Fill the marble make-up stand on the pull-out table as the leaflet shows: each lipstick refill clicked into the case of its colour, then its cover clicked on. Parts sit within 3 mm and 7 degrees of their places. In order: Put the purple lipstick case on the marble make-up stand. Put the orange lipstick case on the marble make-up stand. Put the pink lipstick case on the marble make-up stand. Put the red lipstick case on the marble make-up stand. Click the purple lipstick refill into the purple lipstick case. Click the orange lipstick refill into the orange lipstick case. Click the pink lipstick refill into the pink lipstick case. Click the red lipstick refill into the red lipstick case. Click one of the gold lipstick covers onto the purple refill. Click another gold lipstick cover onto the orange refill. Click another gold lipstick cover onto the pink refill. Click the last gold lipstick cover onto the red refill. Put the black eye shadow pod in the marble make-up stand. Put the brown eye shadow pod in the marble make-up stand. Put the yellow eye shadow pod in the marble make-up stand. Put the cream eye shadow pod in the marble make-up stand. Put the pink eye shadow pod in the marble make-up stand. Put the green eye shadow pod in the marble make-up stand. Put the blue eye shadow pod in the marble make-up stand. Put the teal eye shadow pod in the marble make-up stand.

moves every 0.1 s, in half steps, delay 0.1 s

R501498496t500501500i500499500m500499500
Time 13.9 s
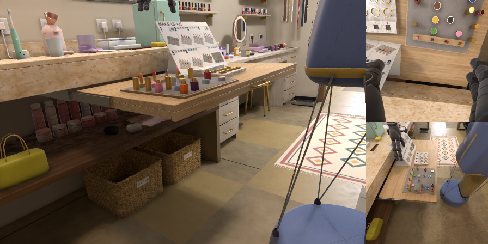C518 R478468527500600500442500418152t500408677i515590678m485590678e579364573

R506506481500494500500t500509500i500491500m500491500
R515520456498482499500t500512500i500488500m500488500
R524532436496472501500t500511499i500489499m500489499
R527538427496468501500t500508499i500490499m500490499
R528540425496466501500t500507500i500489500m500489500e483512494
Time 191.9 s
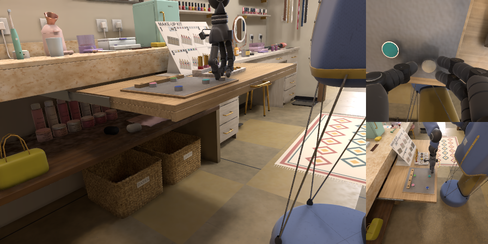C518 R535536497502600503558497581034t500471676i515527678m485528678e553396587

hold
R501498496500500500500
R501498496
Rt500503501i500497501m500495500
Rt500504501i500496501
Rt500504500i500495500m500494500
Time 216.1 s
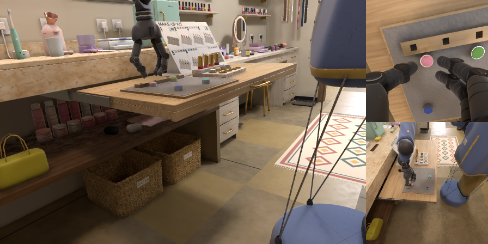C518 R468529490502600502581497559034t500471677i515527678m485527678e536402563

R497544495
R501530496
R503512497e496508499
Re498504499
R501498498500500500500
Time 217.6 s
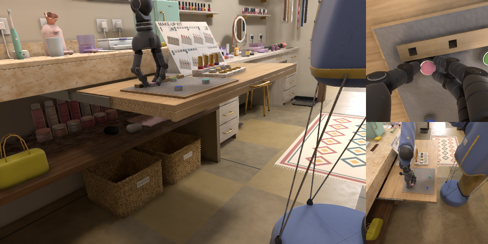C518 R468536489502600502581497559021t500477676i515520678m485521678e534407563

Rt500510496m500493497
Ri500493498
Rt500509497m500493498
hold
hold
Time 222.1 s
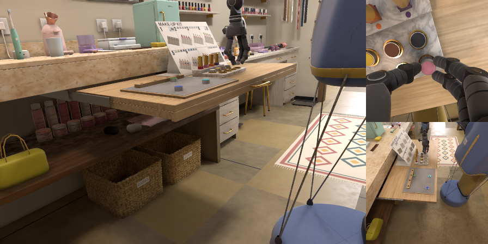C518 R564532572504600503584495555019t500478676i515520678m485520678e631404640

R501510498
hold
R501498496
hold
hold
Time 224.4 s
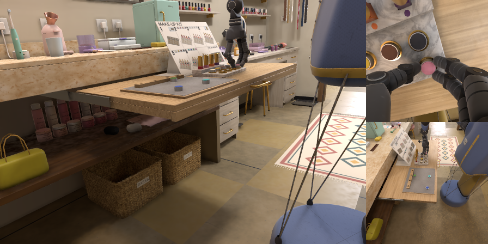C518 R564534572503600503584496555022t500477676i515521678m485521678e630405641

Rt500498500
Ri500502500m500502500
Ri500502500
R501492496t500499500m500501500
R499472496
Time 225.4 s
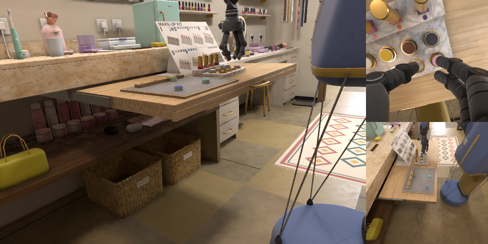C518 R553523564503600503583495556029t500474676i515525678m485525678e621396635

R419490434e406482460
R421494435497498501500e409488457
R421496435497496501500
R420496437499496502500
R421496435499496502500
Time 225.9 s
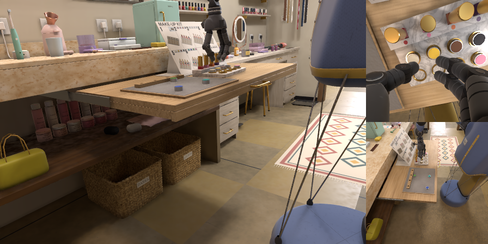C518 R531522546504600503581496559029t500474676i515525678m485525678e594391621

R421498435e418500449
R419498434499498502500e423498446
R419498434499496502500e426502445
R421496435499496502500e428506446
R420496437499496502500e432506445
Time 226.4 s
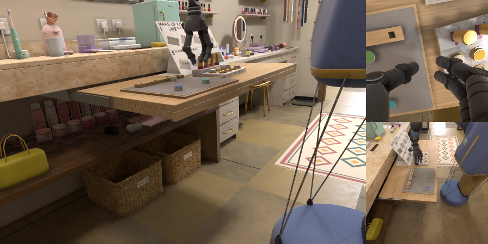C518 R509521529504600502579496561029t500474676i515525678m485525678e572390604

R420500437e433510441
R423502436499498502500e436514440
R428506440499496504500e441516444
R434512446
R455520464
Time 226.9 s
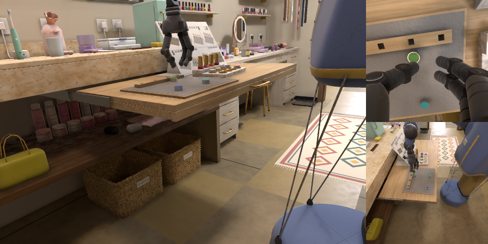C518 R489524513503600502577496563029t500474676i515525678m485525678e555393587

R477524482499498502500
R494514492
hold
R501498498
hold
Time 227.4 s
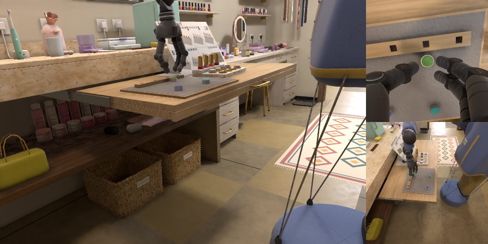C518 R487527512502600502577497564029t500474676i515525678m485525678e551396585

hold
hold
hold
R503498499
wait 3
R501520496t500497500i500503500m500503500
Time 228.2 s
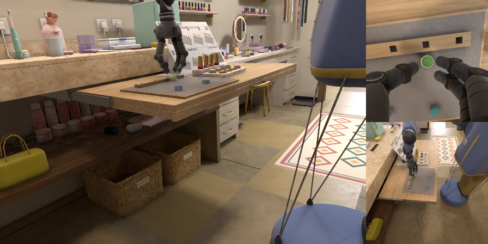C518 R487527512502600501577497564029t500474676i515525678m485525678e552396585

R499540496
R499542497
R501528498
R503512497
hold
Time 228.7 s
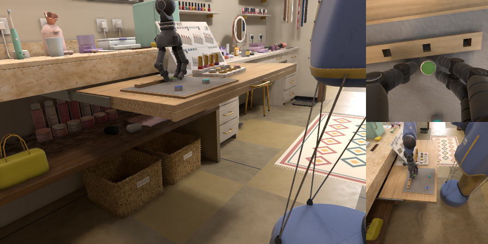C518 R487536512503600501577497564034t500471676i515528678m485528678e549402586

hold
hold
Rt500503500i500496500m500496500
Rt500504500i500495500m500495500
Rm500495500
R501498498t500504500i500495500m500495500
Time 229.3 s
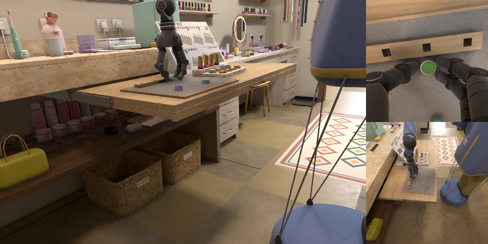C518 R487536512502600501577497564027t500474676i515524678m485523678e549402586

Rt500504500i500495500m500495500
Rt500504500i500495500m500495500
Rt500499500i500499500m500499500
Rt500503499i500498499m500497499
Rt500507498i500495498m500495498
Rt500510496i500494497m500493497
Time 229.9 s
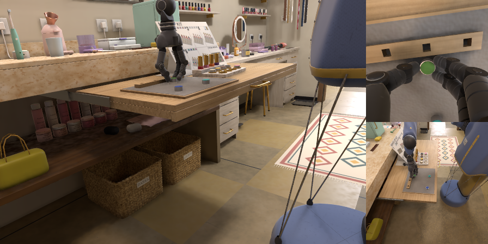C518 R487536512502600501577497564021t500476676i515520678m485520678e549402586

Rt500509497i500494498
Rt500509497i500493498m500493498
hold
hold
R501466498
R503434499e520458496
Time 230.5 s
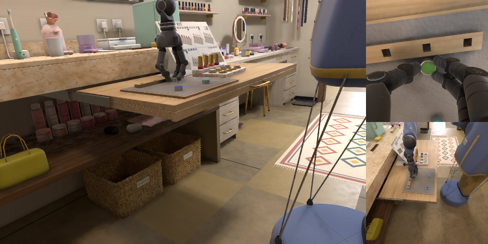C518 R487534512502600501577497564020t500478676i515520678m485519678e549400586

R515410505502496501500
R528406516502492501500
R549420531501492498500
R567440544499492497500
R579464552501492498500e573474559
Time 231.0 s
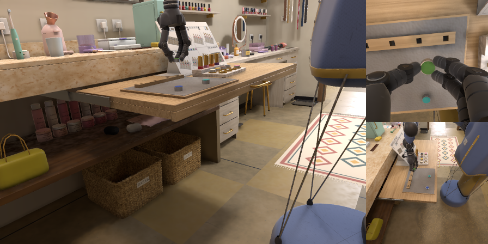C518 R497512519502600502573497568020t500478676i515520678m485519678e564386593

R586478557501490498500e575480559
R590488558501490498500e574490561
R590492558501490498500e578496562
R590496560501492496500e579500560
R590494558501492496500e582502557
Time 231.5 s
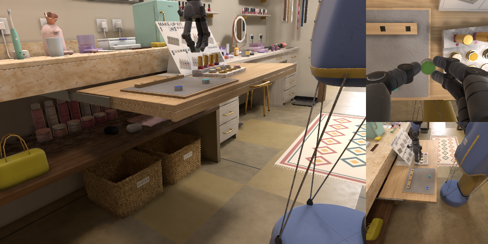C518 R518509534501600502567497574020t500478676i515520678m485519678e586382610

R590494558501490498500e588504557
R590494558501490498500e593508557
R590494558501492498500e595512551
R588496557503492499500e597516550
R584504556503492497500e593522550
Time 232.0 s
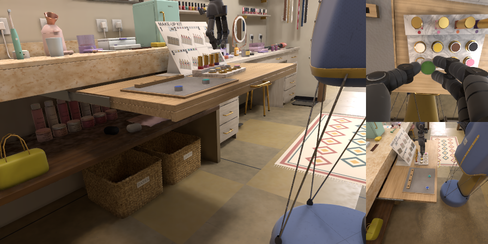C518 R543508551501600503561497579020t500478676i515520678m485519678e613384625

R576510549501492496500e583526543
R552518533501494496500
R530522518501496498500
R511516506
hold
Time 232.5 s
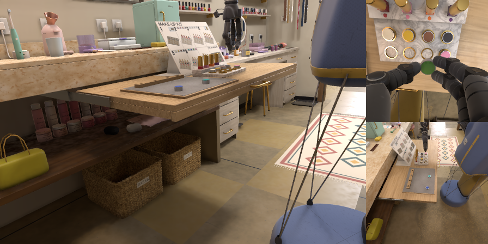C518 R557513561502600503556496583020t500478676i515520678m485519678e625389632

R501498496503500499500
hold
hold
R499520497
R499542496
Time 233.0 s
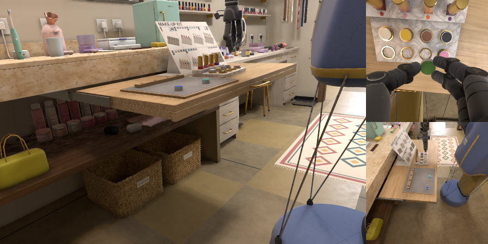C518 R557515561502600504556495583020t500478676i515520678m485519678e623390632

R499554496e478534514
R501554498e481534513
R503554499e483536513
R503548497e483532511
R501534496
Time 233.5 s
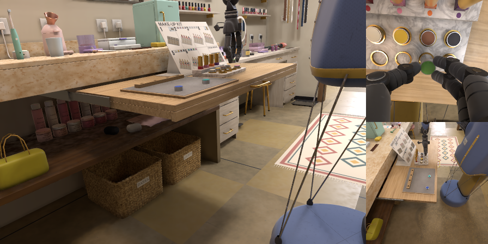C518 R557529561503600504556495583020t500478676i515520678m485519678e616398634

R499522496
R501510498
hold
hold
hold
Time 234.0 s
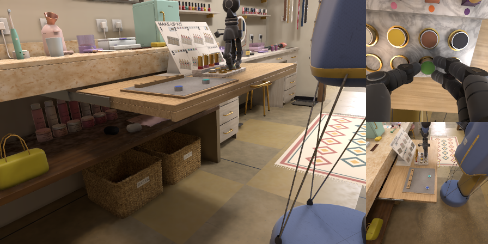C518 R557533561503600504556495583020t500478676i515520678m485519678e614400634

R501498496
R499500496
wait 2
Rt500504499i500496499m500496499
Rt500499500i500499500m500499500
Rt500498500i500502500m500502500
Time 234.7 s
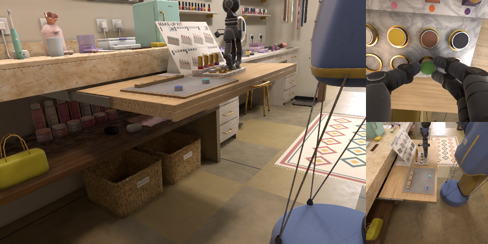C518 R557534561503600504556495583022t500476676i515520678m485520678e614400634

Rt500497500i500503500m500503500
hold
hold
Rt500501500i500502500m500503500
Rt500501500i500502500
Rt500499500
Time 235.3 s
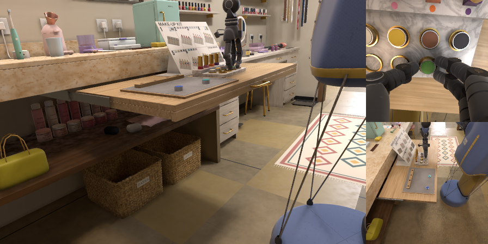C518 R557534561502600504556495583027t500475676i515524678m485525678e614400634

Rt500499500
R501482496500502500500
R500458494500504500500
R488448479499510502500
R473454455500518500500e472466476
R457468433500524500500e434464457
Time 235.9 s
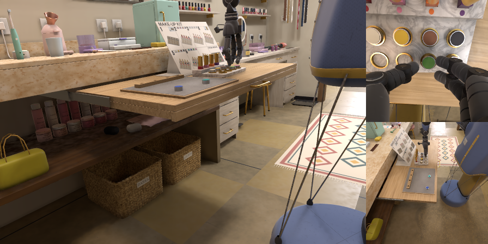C518 R554525556502600503563496578029t500474676i515525678m485525678e612394631

R444480416500528500500e414474450
R440490408498532499500e404486446
R441494406498534499500e405492445
R443496407499534502500e409498444
R443498407499536502500e412504443
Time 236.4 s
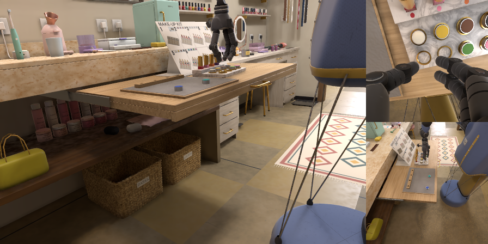C518 R540522535504600503581495558029t500474676i515525678m485525678e586388613

R443498407497536501500e418504443
R441496406497534501500e423506440
R441498406499534502500e426510439
R440498408499536502500e429514436
R440498408499536502500e433512437
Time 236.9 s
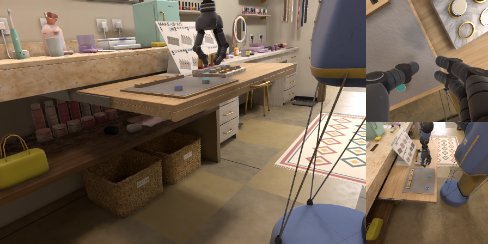C518 R522522507504600502597496524029t500474676i515525678m485525678e563389594

R442498409499534502500e435516436
R443496407499534502500e438518433
R441496406499534502500e441520431
R441498406499534502500e443520430
R443500407499534502500e447522427
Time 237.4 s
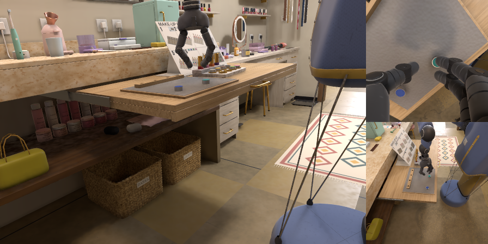C518 R506522482504600500600496492029t500474676i515525678m485525678e545393573

R444504411499532502500e450524428
R447510414499530504500e454530431
R458518431499524504500e462530445
R474526457499518502500
R489522482499510502500
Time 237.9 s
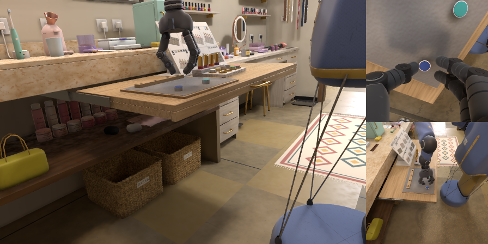C518 R494526462504600499594496467029t500474676i515525678m485525678e534400555

R497510495499504502500
hold
hold
R503520499t500497500i500503500m500502500
R501540498
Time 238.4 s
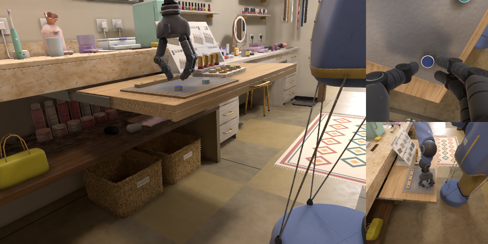C518 R493529461503600499594497465030t500473676i515525678m485525678e533402555

R501542498m500502500
R501528498
R503514497
hold
R501498498
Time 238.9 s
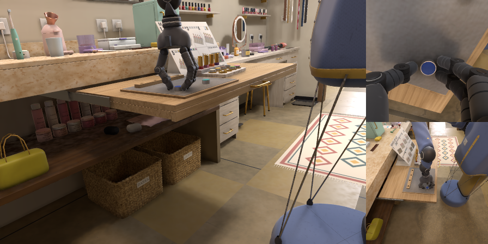C518 R494536461503600499594497465034t500471676i515528678m485527678e531407555

hold
Rt500504500i500496500m500495500
Ri500495500
Rt500504500i500495500m500495500
Rt500504500i500495500m500494500
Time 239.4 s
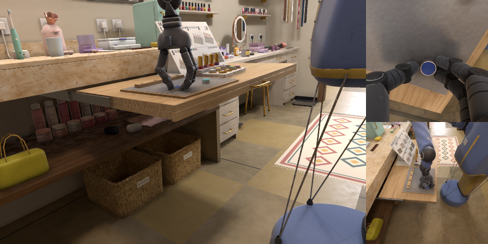C518 R493536461503600499594497465025t500475676i515523678m485522678e531407555

Rt500504500i500495500m500494500
Rt500504500i500495500m500494500
Rt500499500i500495500m500500499
R501498498t500503499i500498499m500496498
Rt500507498i500496498m500494498
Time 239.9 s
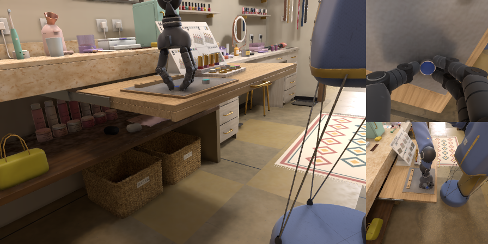C518 R493536461503600499594497465022t500475677i515519679m485520678e531407555

Rt500509497
hold
Ri500496499m500493498
hold
Ri500495498
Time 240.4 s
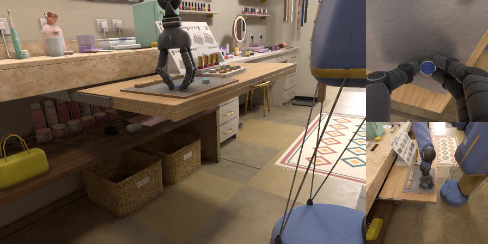C518 R493536461503600499594497465020t500477676i515520678m485520679e531407555

hold
hold
R501468498
R502436501500504500500e519462506
R509414510500512500500e528450518
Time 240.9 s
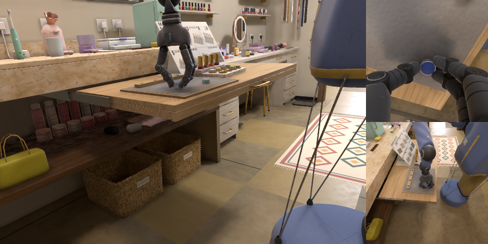C518 R493530462503600499593497464020t500477676i515519678m485520679e533402555

R518410523500520500500e535452533
R530420544500524500500
R542438563501524498500t500508497i500494498m500492497
R550458576501526498500t500509497m500491497
R555478582499526497500t500510497i500493498e552496589
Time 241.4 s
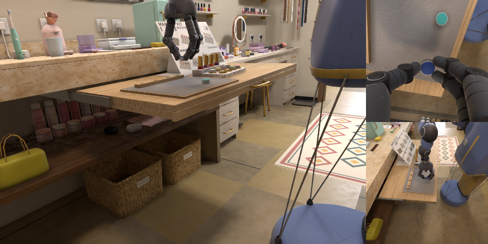C518 R502511475502600498583498445020t500477676i515519678m485520678e545392572

R557490587499526497500e556500591
R560494586501526498500
R560496586501528498500
R558496585501528496500
R558496585501528496500e572506581
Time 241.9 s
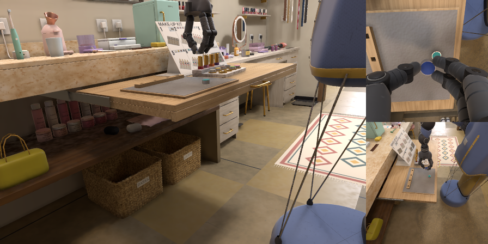C518 R519509502502600497564496424019t500477676i515519678m485520678e562394597

R556494584501526498500e580498576
R556494584501526498500e593474563
R558494585501528498500e598474561
R558494585501526498500e596496566
R557494587501526498500e596514571
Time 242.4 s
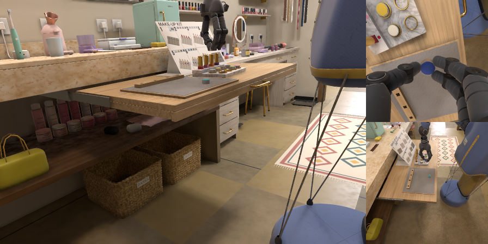C518 R533508524501600496545496411019t500477676i515519678m485520678e587390616

R557496587501526498500e600520568
R558498585501526498500e601524564
R555502580503524499500e595528557
R548510569503520499500e583530547
R533520547503516499500e552528533
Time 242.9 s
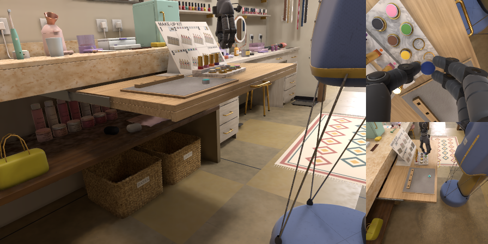C518 R549510549500600495522495403019t500477676i515519678m485520678e614396632

R517524525503510499500e525524521
R506514506501504498500
hold
hold
R501498498502500501500
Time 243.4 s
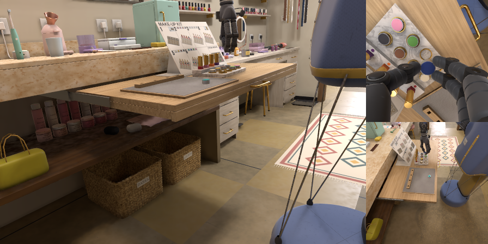C518 R550513551501600495519495402019t500477676i515519678m485520678e617399635

hold
R499510497
R499528496
R499544496
R499552497502500501500
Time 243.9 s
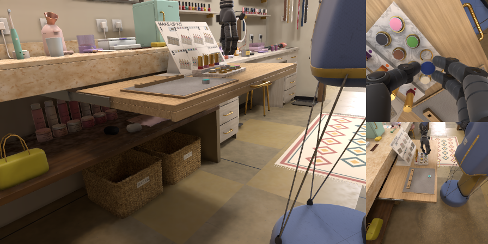C518 R550520551501600496519496402019t500477676i515519678m485520678e613403635

R501552498e483530507
R503546497e487528506
R503536497e493526508
R501526496
R501514498
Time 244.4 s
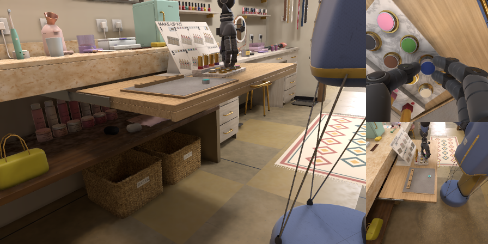C518 R550531551501600497519496402019t500477676i515519678m485520678e608409636

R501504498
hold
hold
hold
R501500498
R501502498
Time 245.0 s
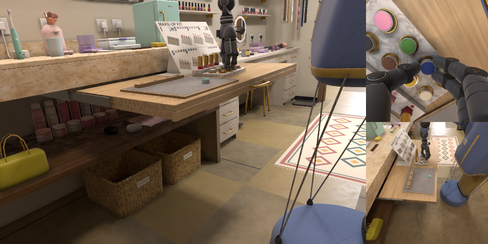C518 R550532551501600497519497402019t500477676i515519678m485520678e608410636

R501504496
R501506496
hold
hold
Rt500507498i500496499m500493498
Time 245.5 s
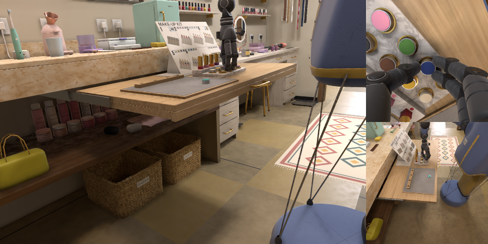C518 R550533551501600497519496402019t500478676i515519678m485520678e607411636

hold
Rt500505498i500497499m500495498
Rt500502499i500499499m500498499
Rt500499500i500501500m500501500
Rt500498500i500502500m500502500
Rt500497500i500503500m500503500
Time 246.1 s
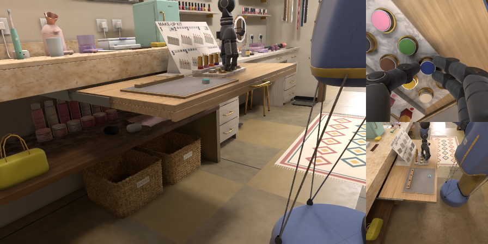C518 R550533551501600497519496402023t500475677i515521678m485521679e608411636

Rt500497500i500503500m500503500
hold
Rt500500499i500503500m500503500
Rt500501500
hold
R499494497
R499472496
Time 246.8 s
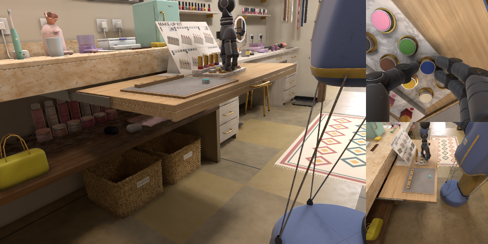C518 R550533551501600497519496402029t500474677i515525678m485525679e608411636

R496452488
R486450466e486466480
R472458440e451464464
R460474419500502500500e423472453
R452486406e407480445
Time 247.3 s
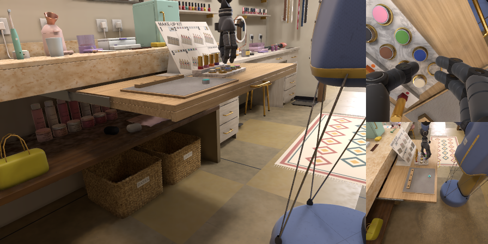C518 R544523539500600497518497402029t500474677i515525678m485525679e598401628

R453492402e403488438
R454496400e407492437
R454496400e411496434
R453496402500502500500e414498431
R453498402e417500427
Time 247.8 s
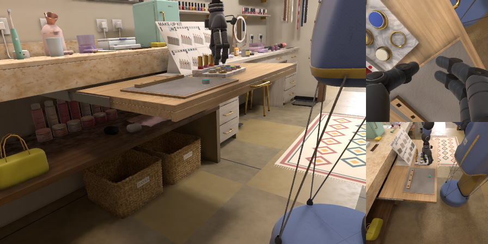C518 R532522515501600497518497402029t500474677i515525678m485525679e570397607

R453502402e423504429
R454506406e429508429
R459512414e437514436
R474520440e455520457
R486524466e473522480
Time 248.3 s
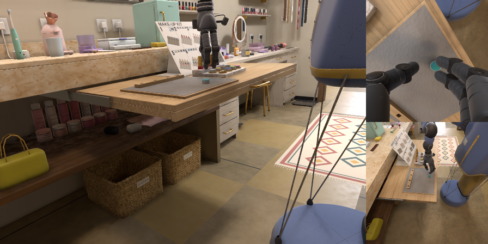C518 R520525490502600498517498402029t500474677i515525678m485526679e551399587

R496516488
R501504496499502502500
R501498498
hold
R501498498
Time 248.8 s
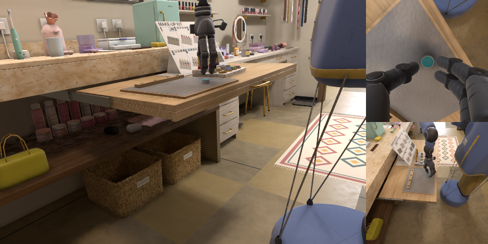C518 R519527488501600497516497401029t500474677i515525678m485526679e550401586

hold
R501510498t500497500i500503500m500502500
R501532498
R501542498
R501536498
R501520498
